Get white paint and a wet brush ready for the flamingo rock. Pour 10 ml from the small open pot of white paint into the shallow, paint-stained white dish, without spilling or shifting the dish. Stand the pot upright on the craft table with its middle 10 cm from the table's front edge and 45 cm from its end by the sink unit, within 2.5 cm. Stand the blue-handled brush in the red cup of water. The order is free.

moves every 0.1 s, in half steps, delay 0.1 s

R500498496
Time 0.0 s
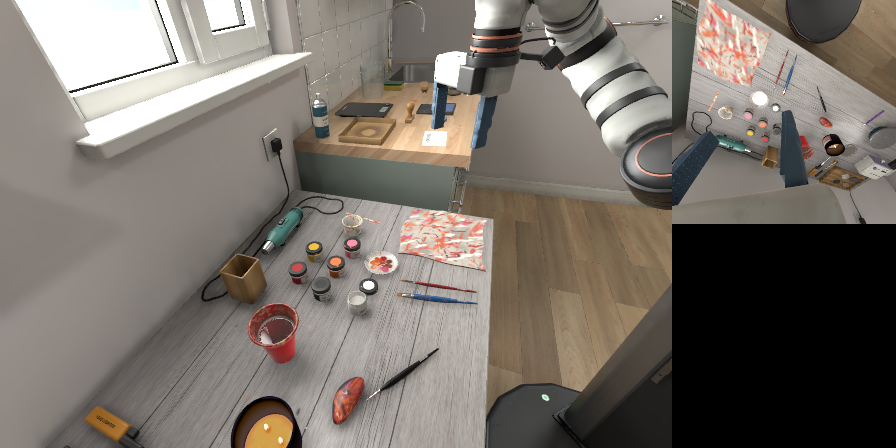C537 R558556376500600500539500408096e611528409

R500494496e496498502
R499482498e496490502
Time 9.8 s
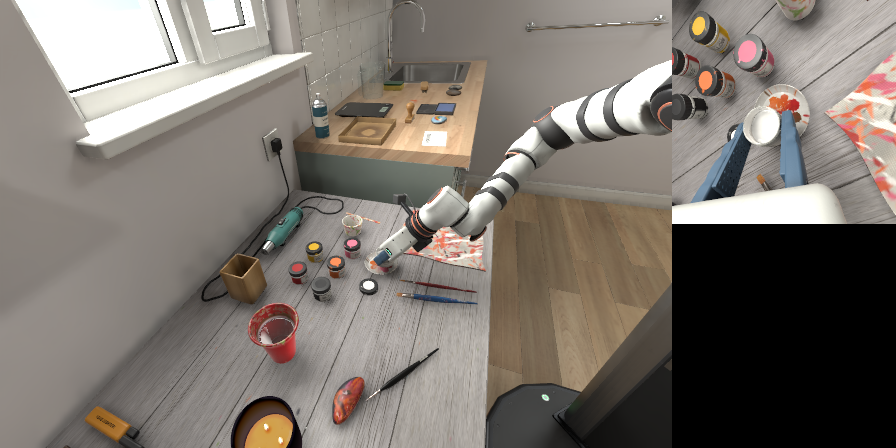C537 R526639401449582526564516575042e611565408

hold
hold
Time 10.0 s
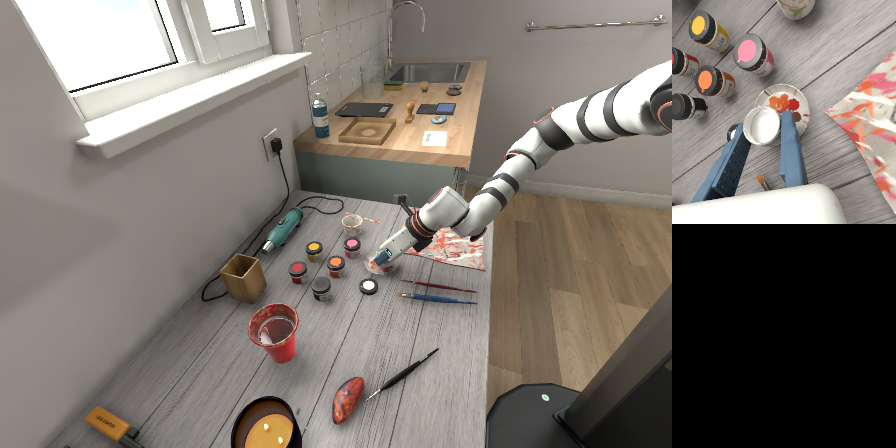C537 R526639401449582526564516575042e611565408

hold
R501498497497506499500
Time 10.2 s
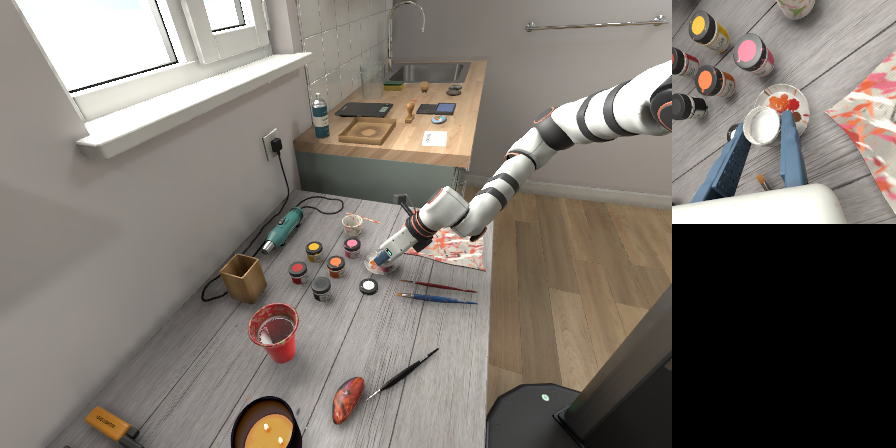C537 R526639401449582526564516575042e611565408

R500500496490512498500
R501502493482522496500
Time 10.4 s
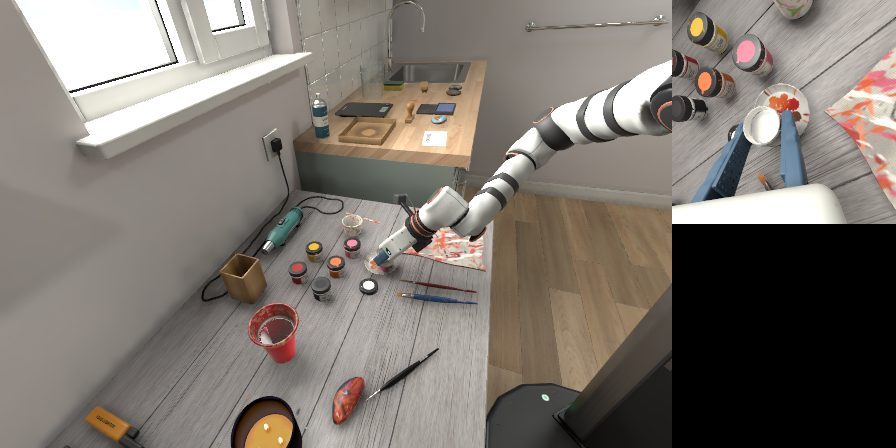C537 R526639401451583525568518571042e611565408

R501502493477532494500
R500502491473540496500
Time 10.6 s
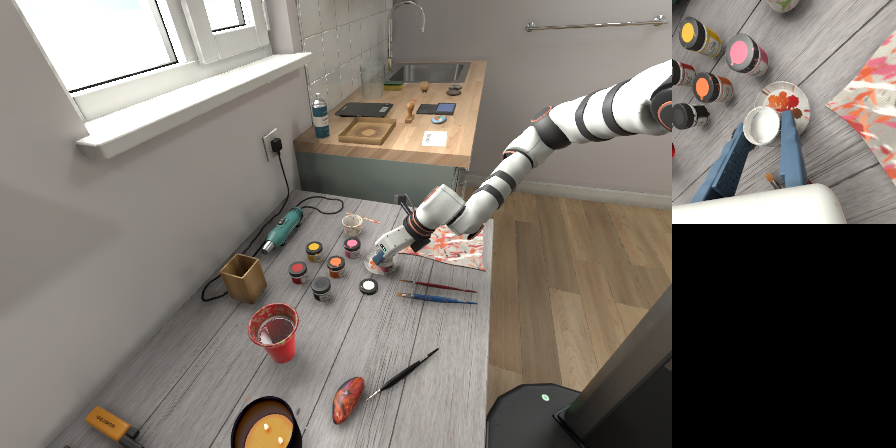C537 R526639400456586523576523560042e609564408

R500502491474544498500
R501500488475544500500
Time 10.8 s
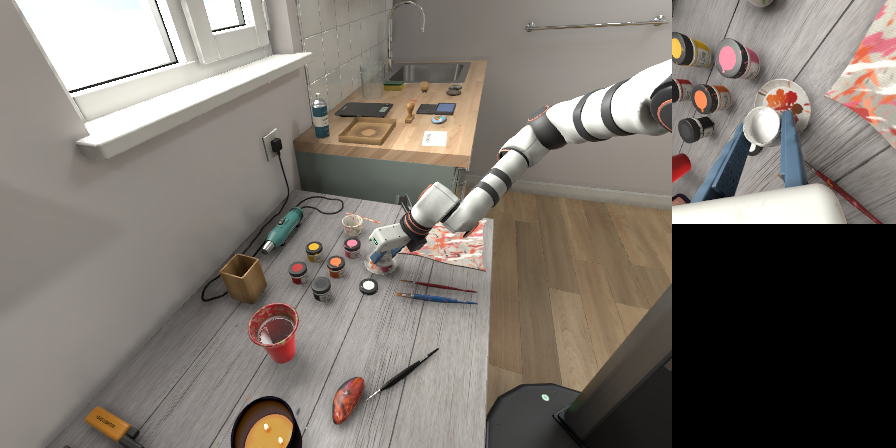C537 R526640399460589521586528544042e607565407

R500498487477544503500
R496498488478546505500
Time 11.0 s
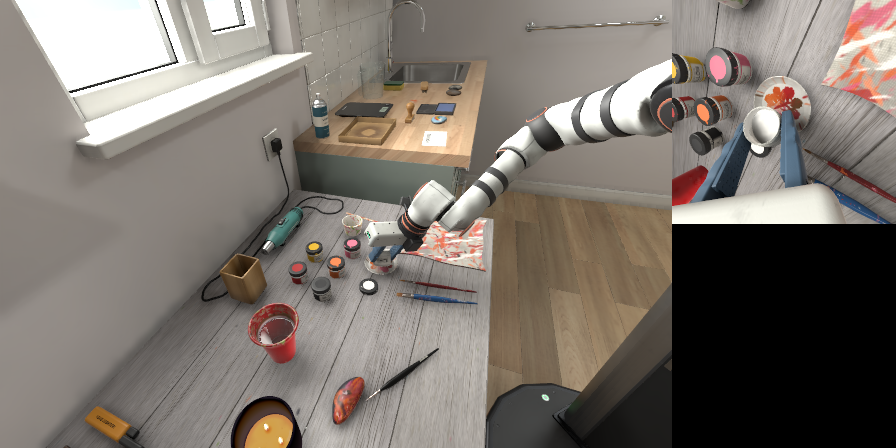C537 R526640398463591519591532525042e607565407

R494498489480546506500
R494500489481544508500
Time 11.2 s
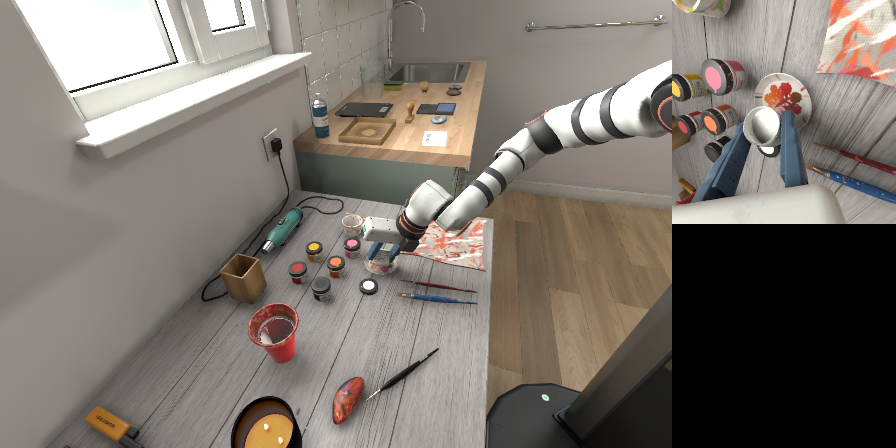C537 R525640397464592519593535505042e606567406

R495500491482546509500
R494500492483546511500
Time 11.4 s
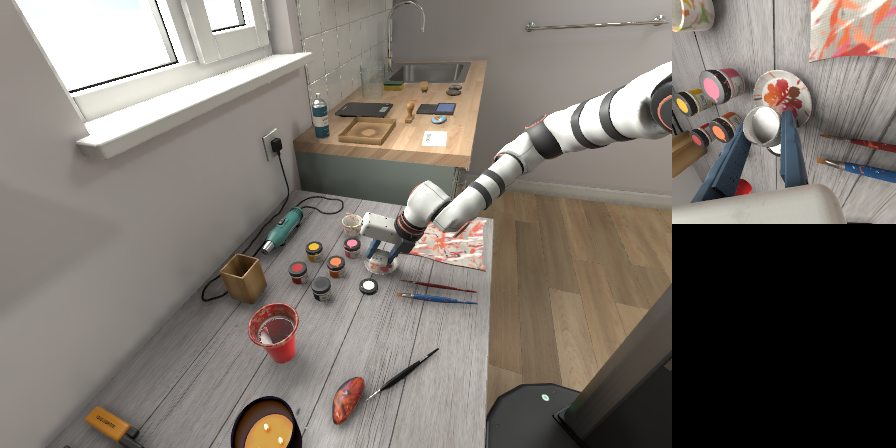C537 R524640396464592518591538486042e606569404

R494500492484546513500
R492500493485544515500
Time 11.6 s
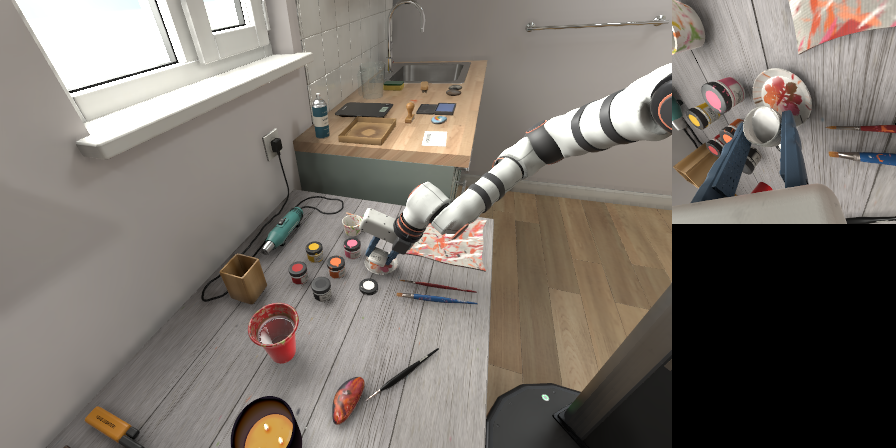C537 R523640395463591519585541467042e606571403

R491500496488538515500
R493498495492528511500
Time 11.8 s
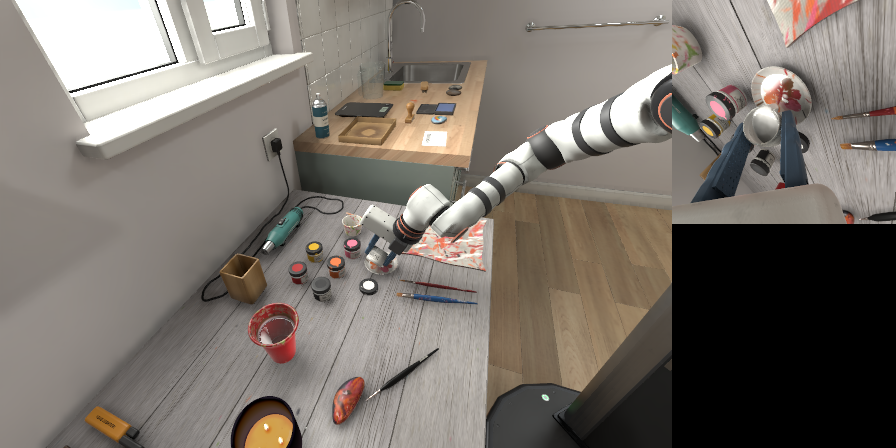C537 R522640395461590520576544452042e607573401

R495498496495518507500
R499500498498510505500
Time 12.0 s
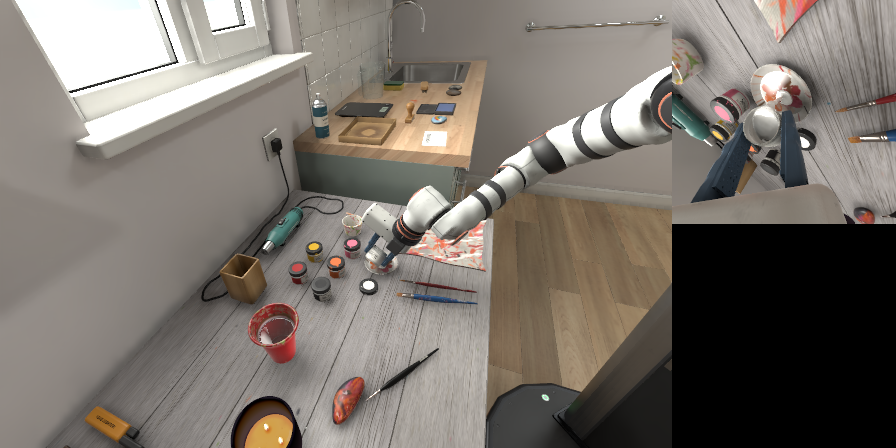C537 R522640395460589521571545446042e607575400

hold
hold
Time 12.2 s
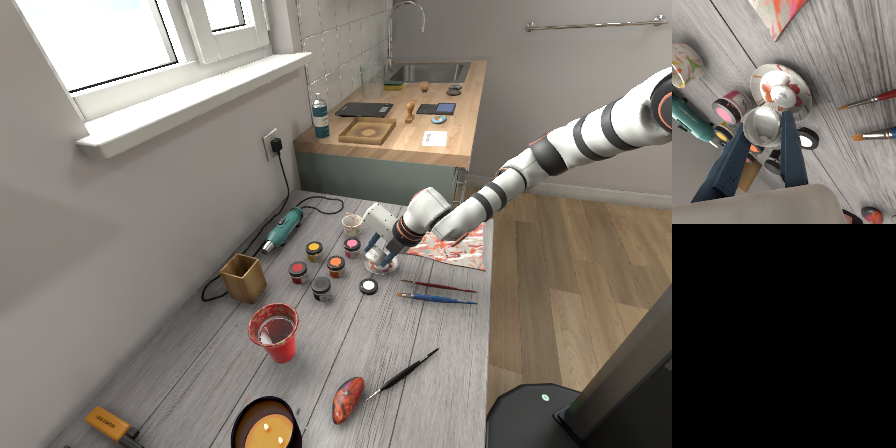C537 R522640395459589522570545445042e608575400

hold
hold
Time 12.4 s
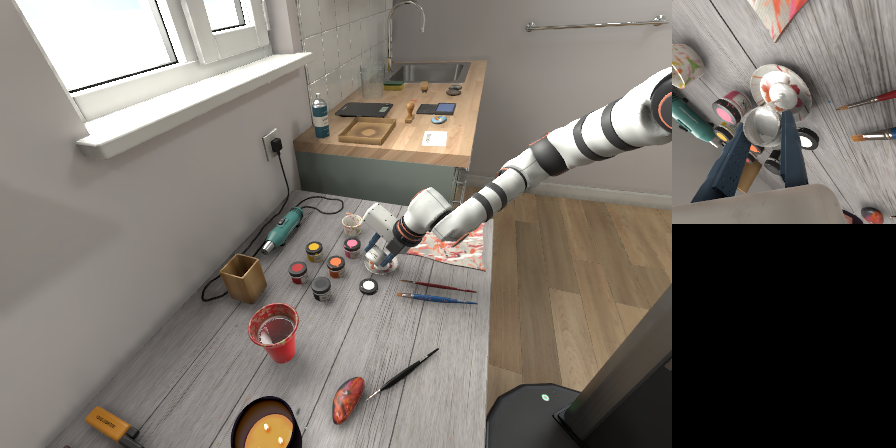C537 R522640395459589522570545445042e608575400

hold
hold
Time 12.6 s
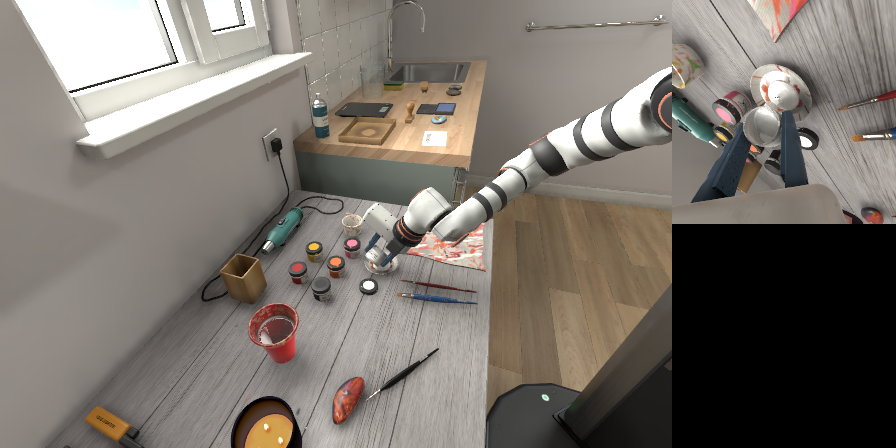C537 R522640395459589522570545445042e608575400

hold
hold
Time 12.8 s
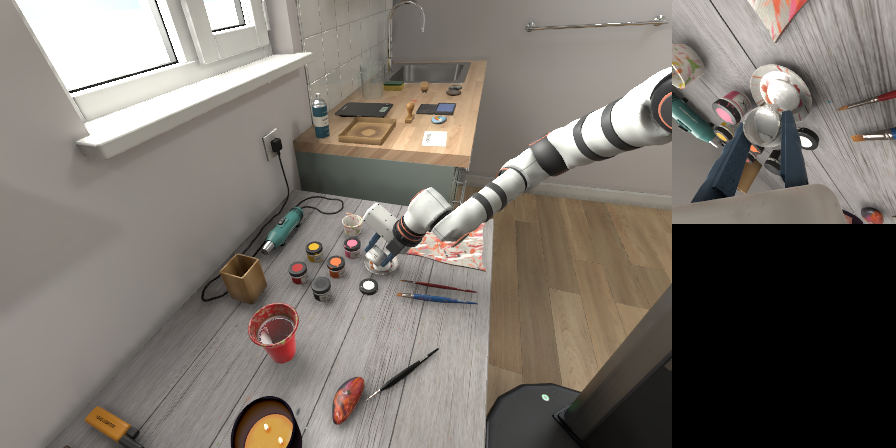C537 R522640395459589522570545445042e608575400

hold
hold
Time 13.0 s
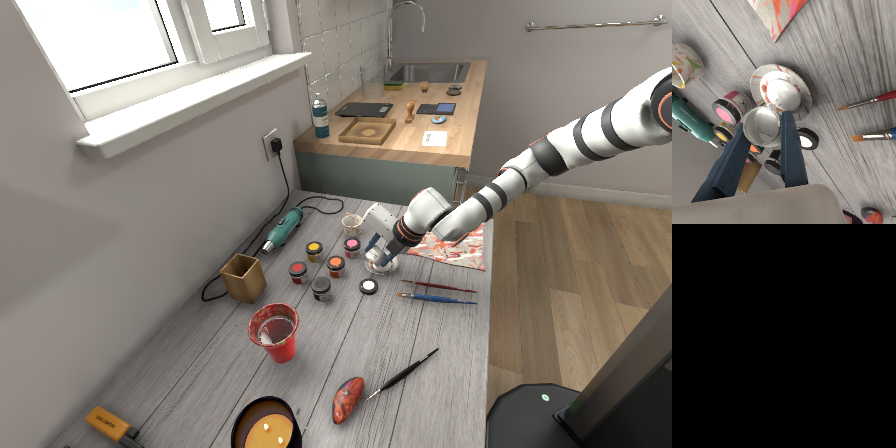C537 R522640395459589522570545445042e608575400

R501498497501496497500
R506498499506478490500
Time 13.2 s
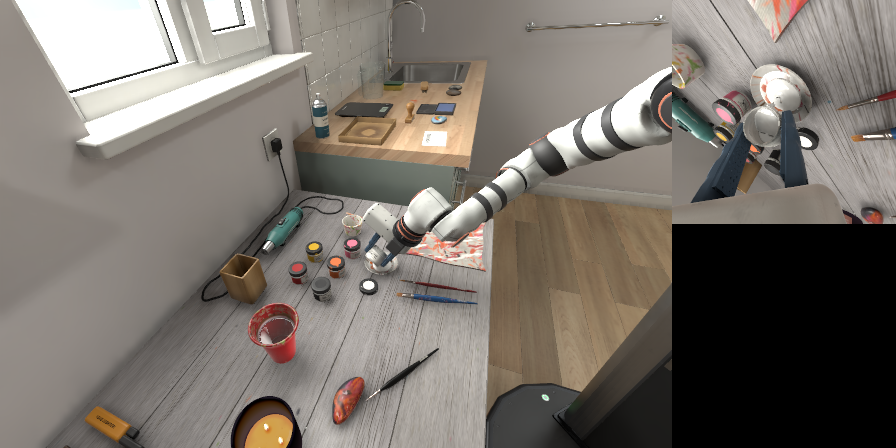C537 R522640395460589521571545446042e607575400

R511496503514460484500
R512494505517454484500
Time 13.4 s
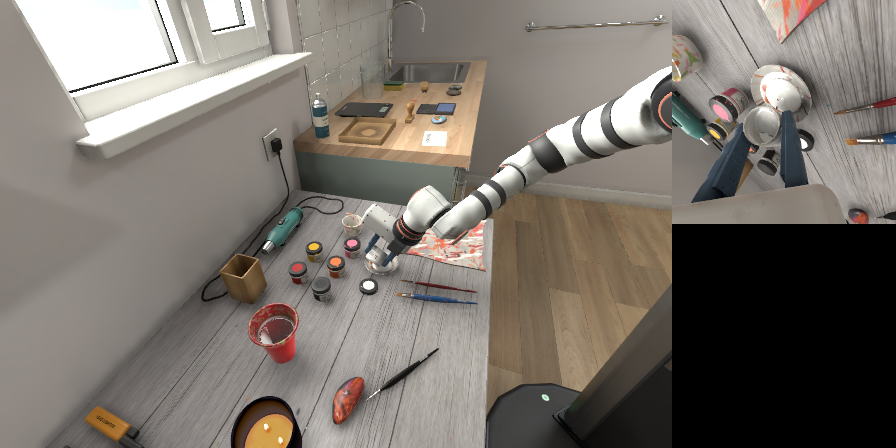C537 R523640395462590520581543460042e607573402

R511492503515454485500
R508492503514458488500
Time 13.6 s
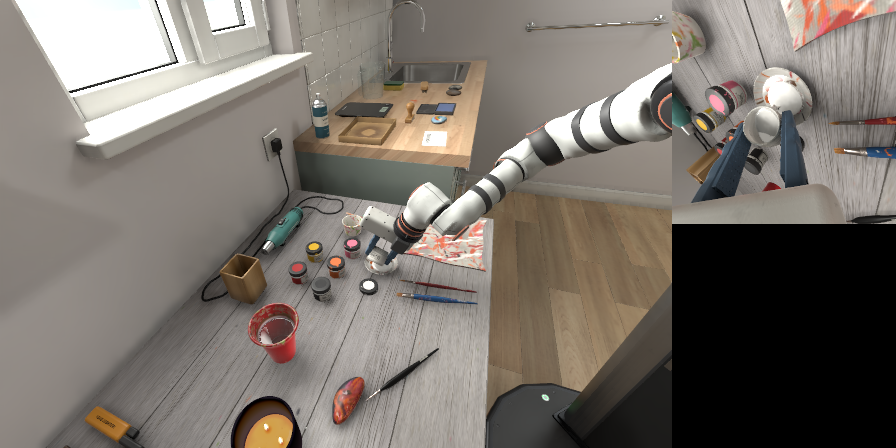C537 R524639396464591519589540478042e606569404

R506492503513462491500
R505492504514466493500
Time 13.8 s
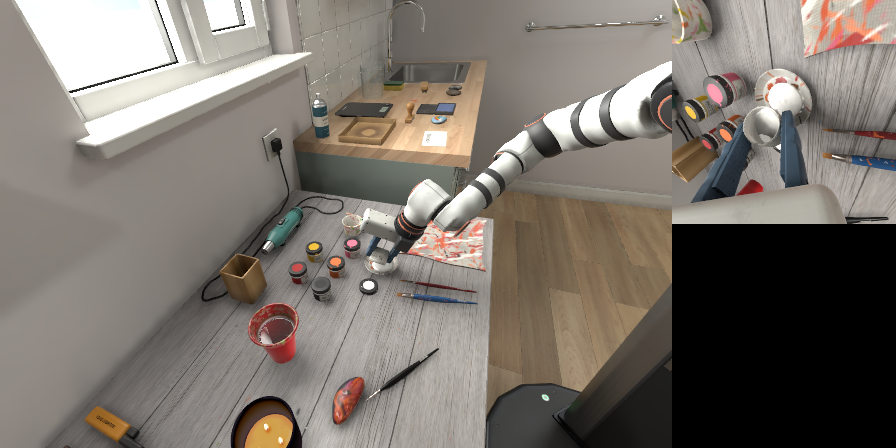C537 R525638396465592518593537494042e605566406

R504492503513470495500
R504492503510476497500
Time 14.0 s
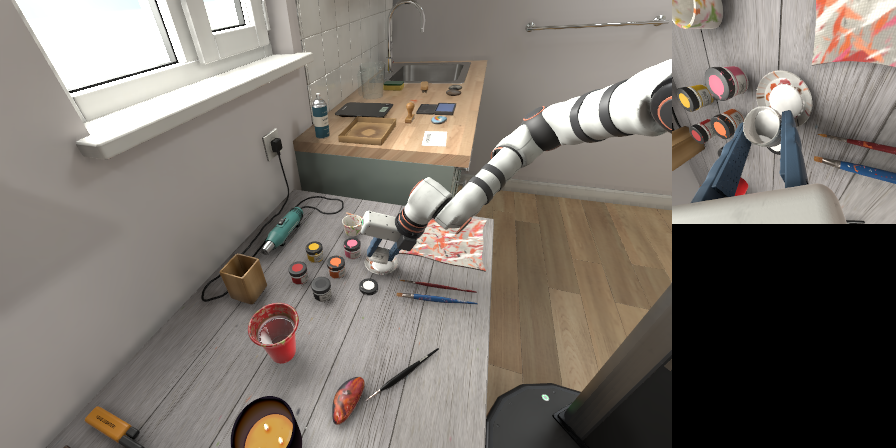C537 R525637397464591519593535507042e605563408

R504494503508478498500
R504496503508480498500
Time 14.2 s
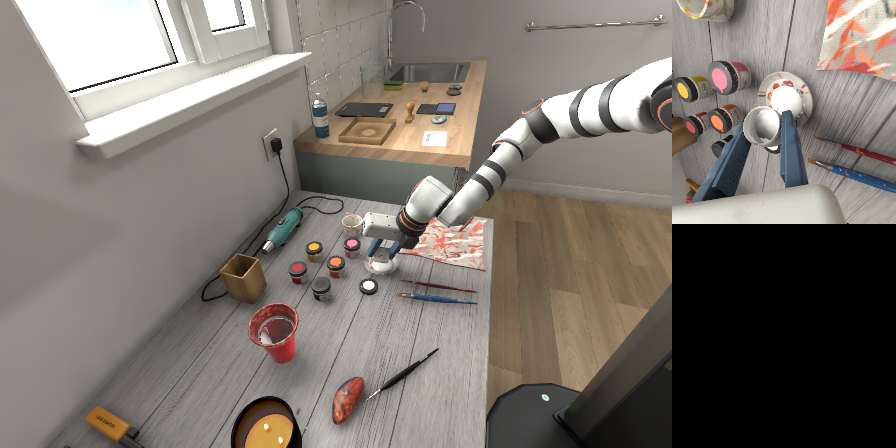C537 R525637398463591519593534516042e604559409

R502496504508484498500
R501496502508486498500
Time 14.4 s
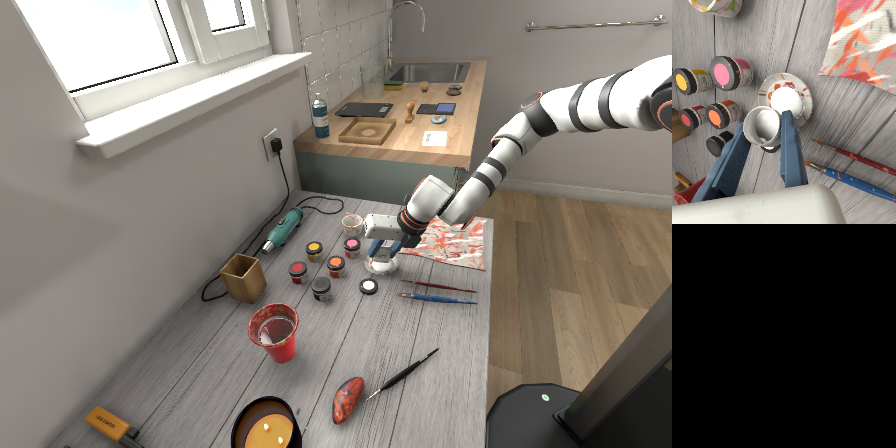C537 R526637398463591519592533523042e603557410

R500498500505488497500
R503498501504490498500
